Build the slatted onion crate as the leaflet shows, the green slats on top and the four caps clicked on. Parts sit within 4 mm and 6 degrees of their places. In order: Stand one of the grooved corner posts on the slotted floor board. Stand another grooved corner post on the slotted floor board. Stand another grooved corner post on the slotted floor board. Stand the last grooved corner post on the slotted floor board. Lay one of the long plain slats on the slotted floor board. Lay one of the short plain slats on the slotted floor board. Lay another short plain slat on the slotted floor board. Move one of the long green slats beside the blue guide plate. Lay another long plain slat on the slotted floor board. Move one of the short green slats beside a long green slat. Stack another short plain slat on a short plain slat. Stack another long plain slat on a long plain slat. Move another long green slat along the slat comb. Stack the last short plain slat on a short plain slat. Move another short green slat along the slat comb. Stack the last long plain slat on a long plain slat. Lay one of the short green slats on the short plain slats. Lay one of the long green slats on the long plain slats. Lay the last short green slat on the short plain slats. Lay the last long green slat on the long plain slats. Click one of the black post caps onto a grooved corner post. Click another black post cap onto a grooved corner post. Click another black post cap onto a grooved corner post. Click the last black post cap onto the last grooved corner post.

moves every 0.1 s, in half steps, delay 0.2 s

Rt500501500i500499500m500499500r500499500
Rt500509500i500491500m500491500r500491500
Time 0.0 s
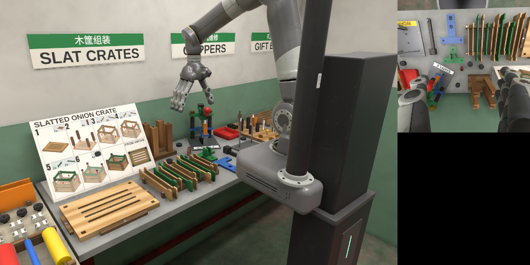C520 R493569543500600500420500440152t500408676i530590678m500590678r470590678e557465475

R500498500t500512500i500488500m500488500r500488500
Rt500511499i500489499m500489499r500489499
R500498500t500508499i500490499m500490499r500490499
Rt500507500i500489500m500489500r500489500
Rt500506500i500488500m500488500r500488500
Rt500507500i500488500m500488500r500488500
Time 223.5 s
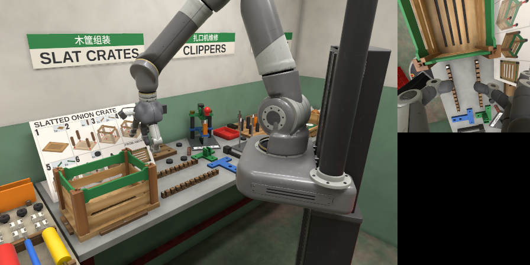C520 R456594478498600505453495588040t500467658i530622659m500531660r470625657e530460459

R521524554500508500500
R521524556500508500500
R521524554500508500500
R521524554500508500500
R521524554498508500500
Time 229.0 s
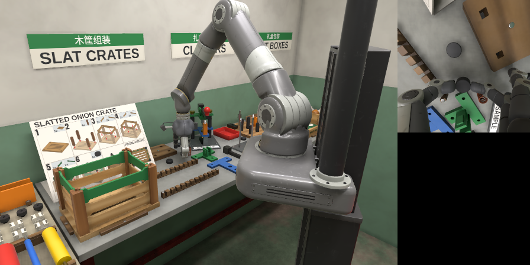C520 R480627543500600501485499599027t500472657i530602673m500523660r470608670e526481497

R454456411498508500500
R450454400498508500500r500495502
R450452398500508500500r500497502e492464438
R450452398500510500500e496468440
R450454398498510500500e495474442
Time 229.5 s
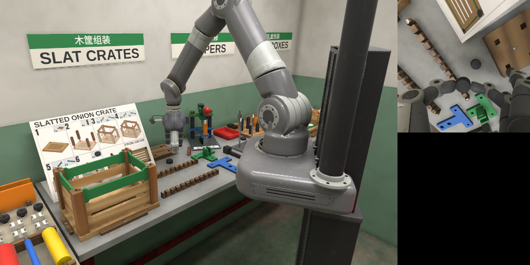C520 R469614521500600500491499600027t500472657i530600674m500523660r470602672e524471480

R448454398498508498500e495478444
R446452398498508500500
R448452398498508500500
R450454398500508500500
R450454398500508500500
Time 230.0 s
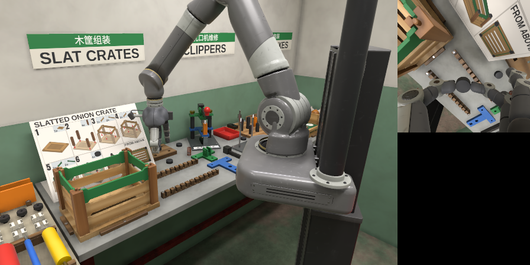C520 R455601492500600500500500600027t500472657i530600674m500523660r470600674e523464464

R448452398498508500500
R448454398498510500500
R448456398498510500500
R448462396498508500500
R447470394500508500500
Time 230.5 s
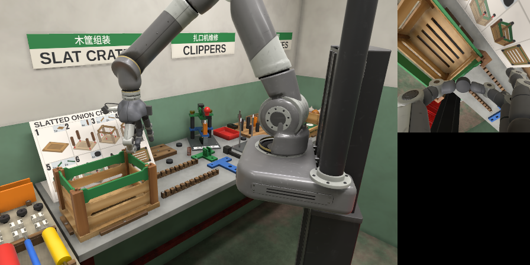C520 R441588463500600501509499600027t500472657i530600674m500523660r470600674e521462453

R445482393500508500500e465514480
R445494390498508502500
R445506392498508502500
R445514392500508500500
R451522403500508500500
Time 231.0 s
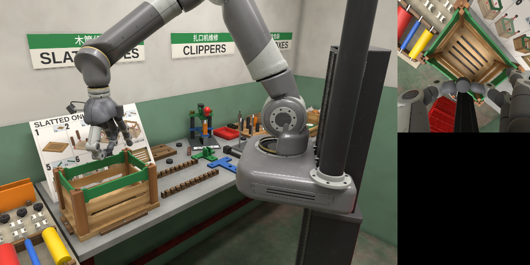C520 R426582433500600500518500598027t500472657i530600674m500523660r470600674e510467445

R459528420500508502500
R474530451
R488528478
R497516493
hold
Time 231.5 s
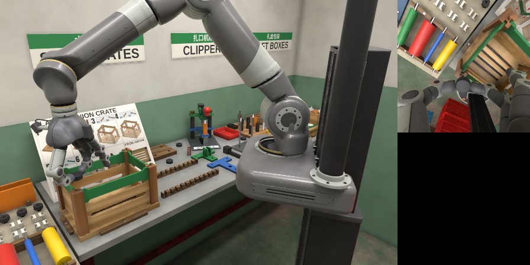C520 R415589412501600501524499597027t500472657i530600674m500523660r470600674e498475438

hold
hold
R500510502
R500518502
R500520502
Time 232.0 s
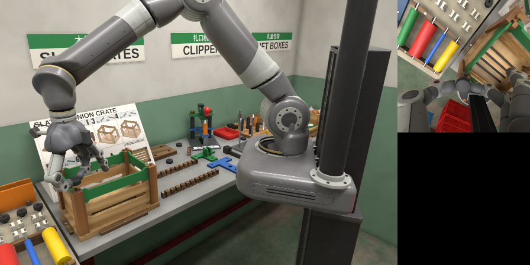C520 R415591411500600500523500597027t500472657i530600674m500523660r470600674e497475438

R500516500
R502514500
R500512500
R500508500
hold
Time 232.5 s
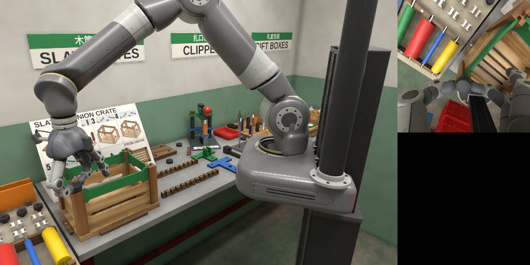C520 R415596411500600500523500597027t500472657i530600674m500523660r470600674e496476438

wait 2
Rt500502500m500496499
Rt500501500m500499500
R500498500t500499500m500501500
R500494500t500498500m500502500
R500488500t500497500m500502500
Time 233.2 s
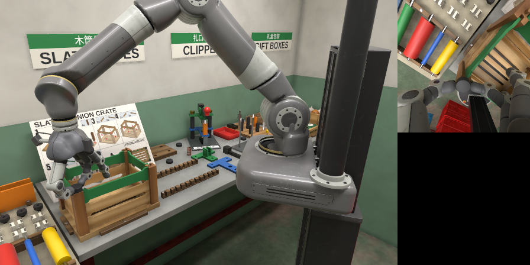C520 R415596411500600500523500597029t500472658i530600674m500524660r470600674e496476438

R500480500
R500478502t500499500i500503498m500502500r500503498e509494510
R502480502498500500500t500506500i500525483m500496500r500525483
Rm500495500
hold
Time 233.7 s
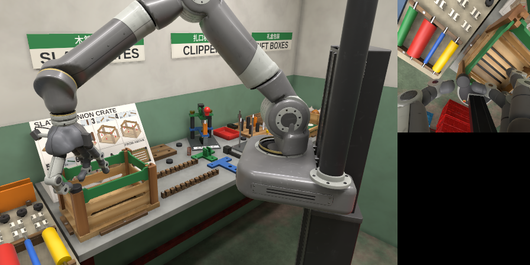C520 R415592412500600500523500597032t500471658i530606670m500526660r470607670e498475439

Rt500504500i500506495m500495500
R500502500m500495500
R500502500t500502500m500495500
R500504500t500503500m500495500
Rt500504500m500495500
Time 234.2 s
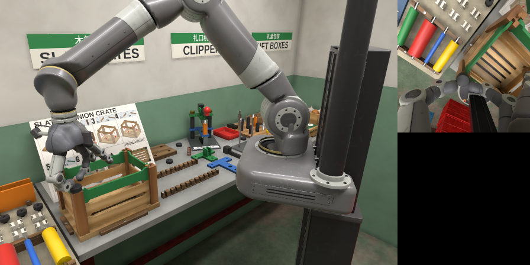C520 R415592412500600500523500597018t500477658i530624657m500518660r470625657e497475439

R500502500t500504500m500495500
R500502500t500504500m500495500
Rt500504500m500495500
R500502500t500505500m500495500
R500502500t500505500m500496500
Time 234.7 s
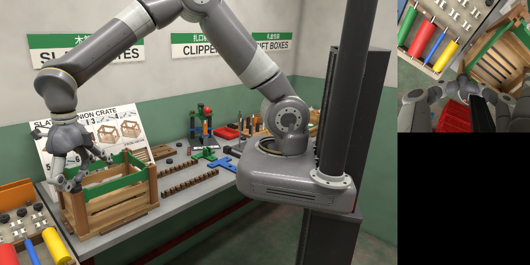C520 R415592411500600500523500597006t500482658i530625657m500511660r470625657e497475439

R500502500t500505500
R500504502t500505500
R502510502t500505500
R502516500t500501499m500498499
R502522500t500502498i500497503m500494497r500498502
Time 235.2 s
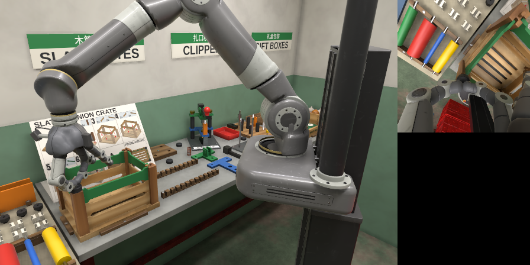C520 R415593412500600499523501597000t500487658i530625657m500508660r470625657e497476439

R500530502t500504497i500493506m500490495r500494505
R502534502t500505498m500490496r500492507
R502538502i500492506r500492506
R502538502i500492506r500492506
Ri500492506r500492506
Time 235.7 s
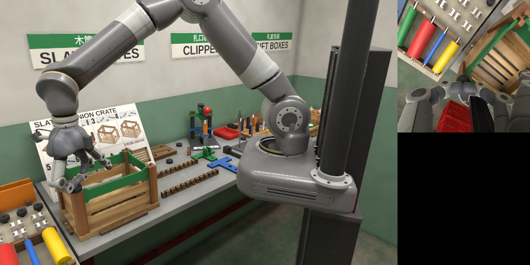C520 R415594411499600499523501597000t500488655i530617663m500506657r470618663e496476439

Ri500492505r500492505
Ri500492505r500492505
R501534504i500493504m500492499
R501522504t500502501i500501499m500496500r500503499
R501506504t500497503i500512492m500504503r500512491
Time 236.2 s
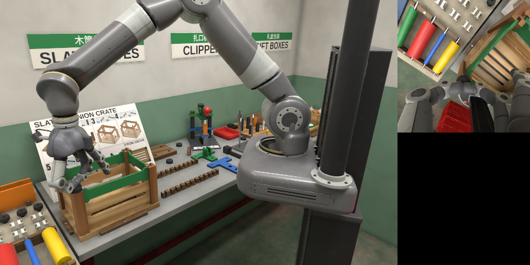C520 R415594411499600499523501597000t500488654i530606671m500506656r470606671e496476439

R501484504t500486505i500516489m500518504r500517487
R505462507502502500500t500480503i500515488m500524503r500514488
R512450526502504500500i500510492
R522450552500506500500r500504497
R533456583500510498500
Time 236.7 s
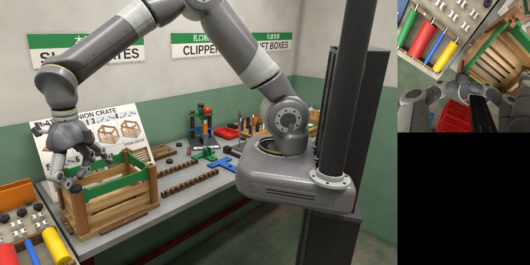C520 R416587414499600500525500597031t500472658i530622659m500526660r470623658e501473439

R542462602502512498500
R547476609502512498500
R548492613502512498500
R547504617500514498500e537484533
R548508615500514498500e531488532
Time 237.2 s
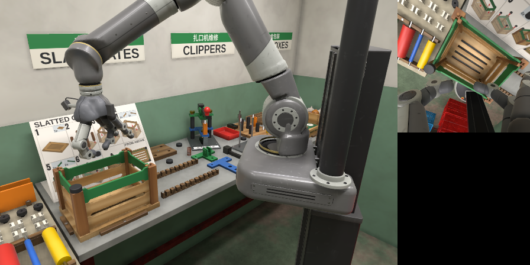C520 R427579442500600501535499594039t500468658i530625657m500530660r470625657e515464446

R546516615502512498500e524492526
R546526611502512498500e514498527
R544538611502514498500e505504529
R543548608504514499500e497508532
R542556602504512499500
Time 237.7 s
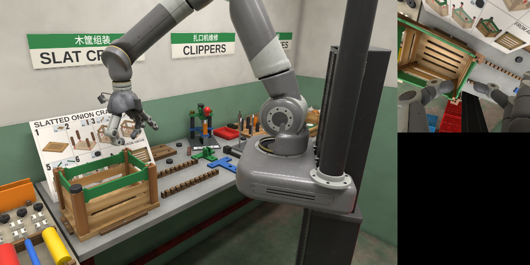C520 R440585473501600502547498588039t500467658i530625657m500530660r470625657e521463455

R542562600502512498500
R540564598502514498500
R540566600502514498500
R540564598502512498500
R540564598502512500500
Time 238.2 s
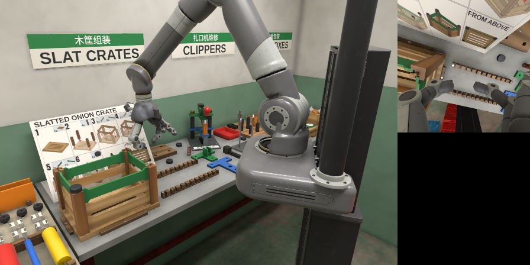C520 R452602502503600503558496582039t500467658i530625657m500530660r470625657e516468467

R540566600504514501500e486536561
R540564598504512499500
R536564587502510498500
R528562574502510500500
R519552546
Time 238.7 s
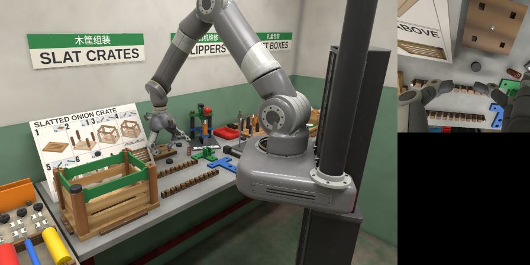C520 R463621529505600504566494575039t500467658i530625657m500530660r470625657e511479483

R507540517502502500500
R500520502
hold
R500500498
hold
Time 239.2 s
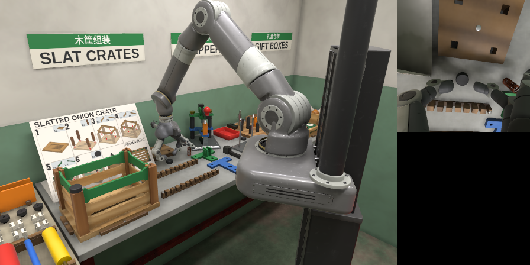C520 R465630535505600504569494573039t500468658i530625657m500530660r470625657e509485489

hold
hold
R500510500
R500524500502500500500
R500530500
R500524500
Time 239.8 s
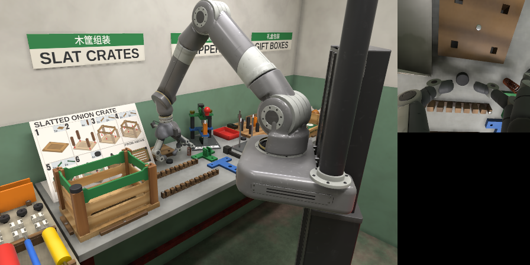C520 R465631535505600505569493573039t500468658i530625657m500530660r470625657e507486489

R500514500
hold
hold
Rt500507500m500496500
Rm500495500
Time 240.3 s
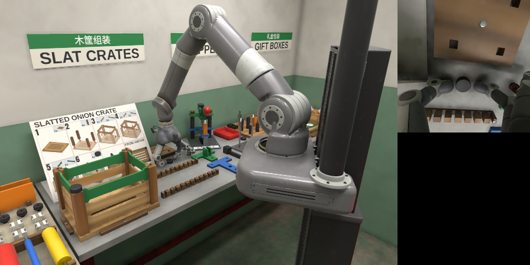C520 R465636535505600505569493572039t500468658i530625657m500530660r470625657e506488490

Rm500495500
Rm500495500
Rt500497500m500499499
Rt500499499i500498502m500496498r500498502
Rt500500499i500493506m500496498r500494505
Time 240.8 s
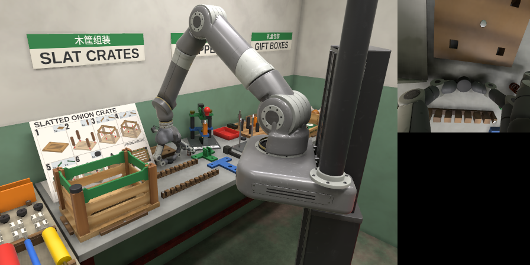C520 R465636535505600505569493572029t500473658i530625657m500526661r470625657e506488490

Rt500502499i500491508m500495498r500491508
R500500500t500503499i500491507m500496499r500492507
Ri500492506r500492506
Ri500494505
Ri500493505
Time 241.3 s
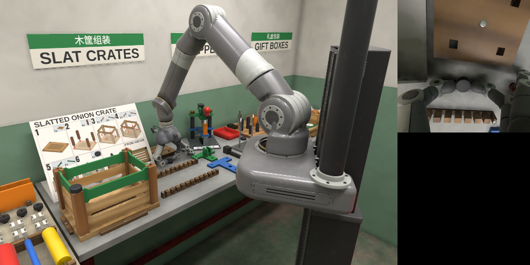C520 R465636535505600505569493573028t500473657i530614666m500524659r470615665e506488490

R500498500i500496503m500496499
R500494500i500499500r500502498
R500490500
R500482500
R500464500
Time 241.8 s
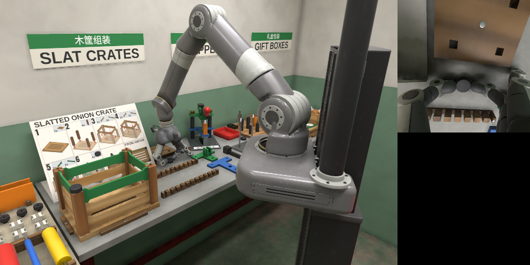C520 R465635535505600505568493573027t500473657i530606671m500524660r470606672e506488490

R499446496500498500500e527470486
R487438482500490500500e526466478
R471438465498482500500
R453432443498474500500
R441424429498466502500
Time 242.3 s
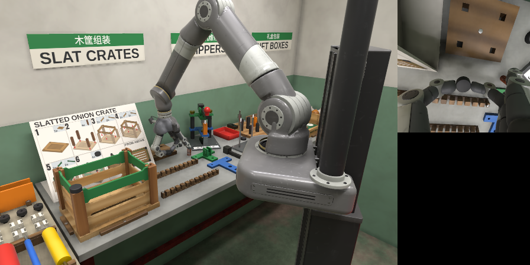C520 R462621531504600506563493577027t500473657i530604672m500524660r470605672e512480484

R439420425498464502500
R437422427498464500500
R435424426498462500500
R434426422498462500500
R433434418496462499500
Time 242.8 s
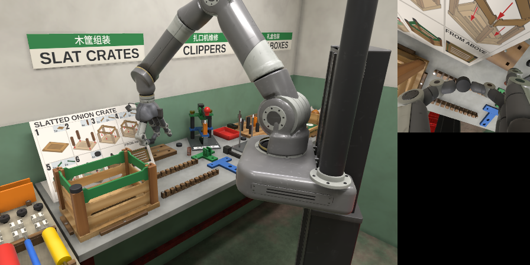C520 R445599511501600505533494594027t500473657i530604672m500524660r470605672e515471471

R427446415496462499500
R424464410498462500500e478506486
R420476406498460500500
R420486406496462499500
R418496405496464499500
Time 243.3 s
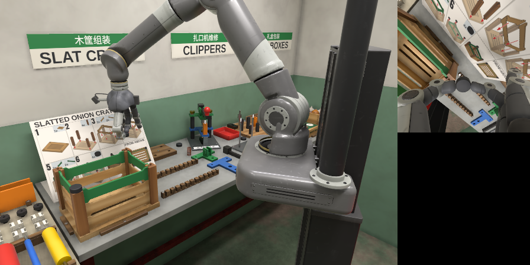C520 R424585486500600504496496600027t500473657i530604672m500524660r470605672e510471465

R419500403498462502500
R419500403498462502500
R419502403498464500500
R420506408498464500500
R427512415498466502500
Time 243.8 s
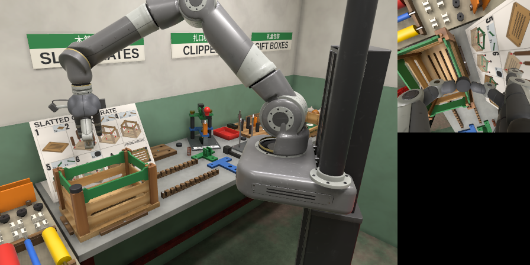C520 R402585459500600501460499592027t500473657i530604672m500524660r470605672e494481459

R439516427498472502500e449552479
R461524453500482502500
R481526481500492502500
R495514495
R500504500
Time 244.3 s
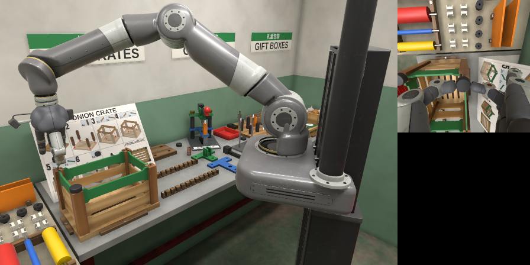C520 R388590442500600500441500581027t500473657i530604672m500524660r470605672e482493453

hold
hold
R500508502
R498516502
R498518502
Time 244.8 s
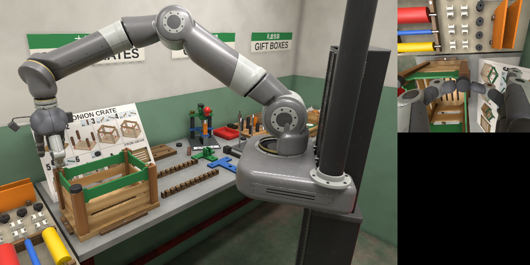C520 R388592442499600500441499581027t500473657i530604672m500524660r470605672e482493454

R500516502
R502514500
R500512500
hold
R500502500
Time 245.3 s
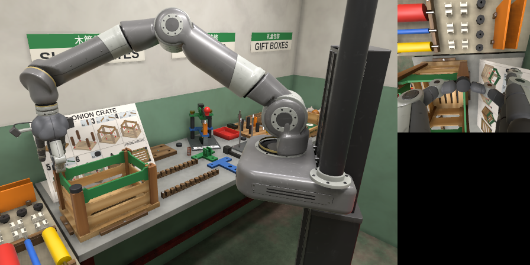C520 R387596443499600500441500581027t500473657i530604672m500524660r470605672e481495454

hold
hold
Ri500505497m500497499r500505497
R500502500t500501500i500502499m500499500r500502499
R500500500t500499500i500500501m500501500r500500501
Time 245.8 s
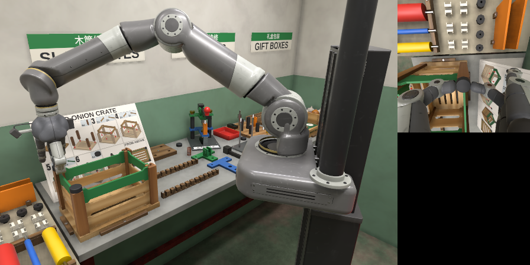C520 R387596443499600500441499581027t500473657i530605672m500524660r470605672e481495454

R500494500t500498500i500498501m500502500r500498501
R500486500t500497500m500502500
R500480500t500498500i500498502r500498502
R500478500t500499500i500506496m500502500r500506496
R500480502500500498500t500506500i500520484m500496500r500520485
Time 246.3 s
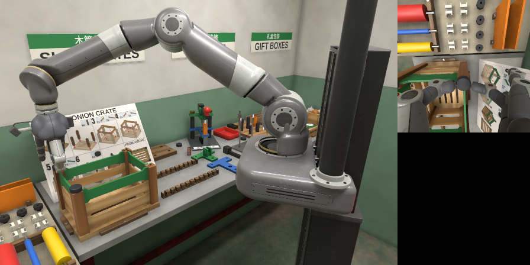C520 R387594443499600500441499581032t500471657i530604673m500526660r470605672e481494454

Rt500506501
Rm500495500
R500502500t500503500m500495500
R500502500t500503500m500495500
R500504500m500495500
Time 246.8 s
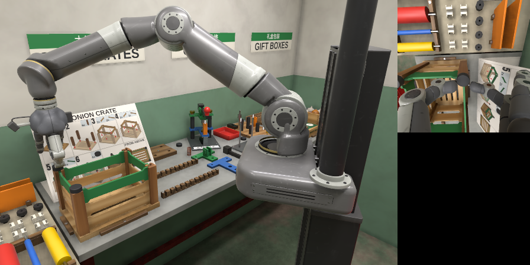C520 R387591443500600500441500581022t500476658i530618662m500521660r470623659e482494453

Rt500503500m500495500
R500502500t500504500m500495500
R500502500t500504500m500495500
R500502500t500504500m500495500
R500502500t500504499m500495500
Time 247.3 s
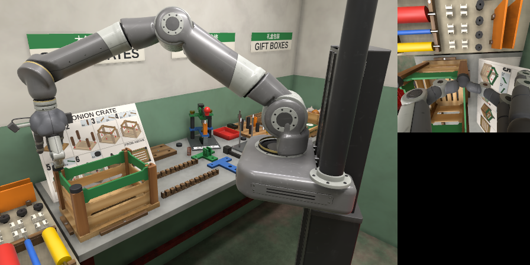C520 R387592443500600500441500581011t500480658i530619662m500514660r470623658e481494453

R502502500t500505499m500495500
R502504500t500505500m500496500
Rt500504500m500497500
R500504500t500504500
R500508500t500505500
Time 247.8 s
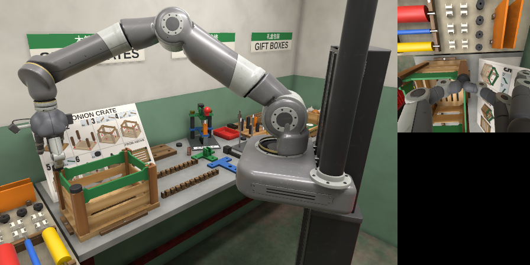C520 R387593443500600500441500581000t500486658i530619662m500508660r470623658e481494453

R500514500t500502500
R500522500t500501499i500505496m500496498r500500499
R500530500t500503498i500501499m500492496r500497503
R500536502t500505497i500496503m500490495r500493506
R502538502i500492506r500492506
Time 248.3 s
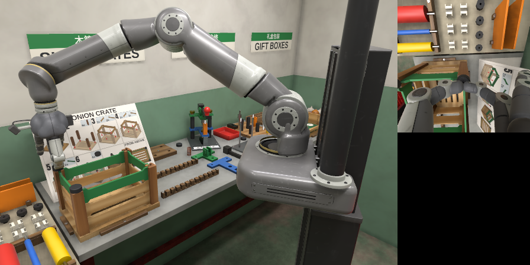C520 R387594443499600500441499581000t500488656i530620661m500507658r470621661e481495453

R502538502i500494505r500491507
Rt500504500i500497502m500491498r500493505
Ri500499501r500493504
Rr500496502
R502534502i500498501r500498501
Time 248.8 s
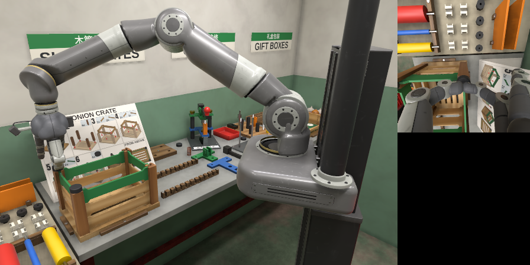C520 R387594443499600500441499581000t500488654i530609669m500506656r470608670e481495454

R502522502t500502501i500502498m500495500r500504497
R502506502t500497503i500509494m500504503r500512492
R502486502t500486503i500516488m500517503r500515489
R504466503500498500500t500480503m500524503r500513489
R518464515500494500500i500509493
R537478535500490500500t500489501r500505496e532466528
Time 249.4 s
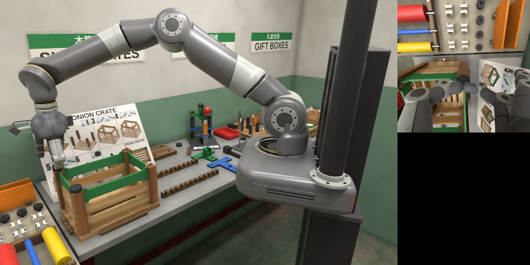C520 R387592443500600500441500581010t500482657i530619662m500515659r470620661e482493453

R559492559500482502500e552452543
R579498576500476502500e565444547
R590498582500474502500t500499500i500502498r500501499e571446546
R589498584500472502500e574450543
R591500586500472500500e573456536
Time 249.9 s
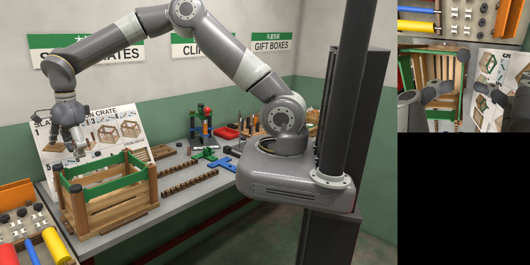C520 R402588457498600500429499570039t500467658i530623658m500530660r470625657e497480464

R591500588502472500500e572462532
R591500586500474500500
R591500586500474500500
R591500586500472502500
R589500586500474502500
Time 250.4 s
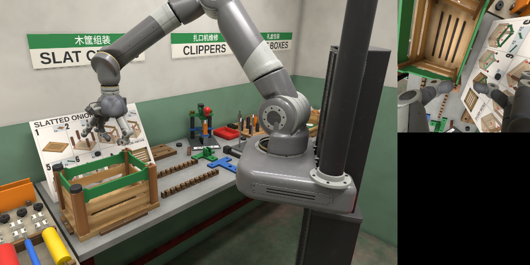C520 R428588481496600500413497548040t500467658i530623659m500530660r470624657e518469472

R589500586500474500500
R589500588498472500500
R582500593498472500500
R577500600500472500500e547504534
R570502603500472502500
